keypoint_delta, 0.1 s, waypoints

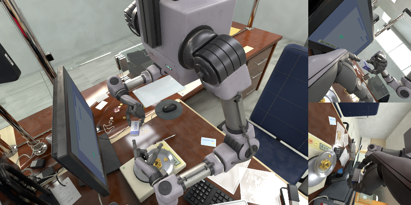R -147 654 531, -3 53 -85, 99 -11 -11, 20, tips 14 22 124, 22 69 125, 5 45 63, -12 42 56, -28 39 51. L -92 670 425, 15 0 99, 99 0 -15, 72, tips 15 12 123, 26 -105 125, 5 -43 74, -11 -40 66, -27 -37 60. Base. Camera 955, -6 70 71, 100 9 0

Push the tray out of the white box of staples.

R501499500517497498486501501t502515497i499486496m500500500r500500500l500499501 L500500508496500501505501500t500500500i500500500m500500500r500500500l500500500 B501500500
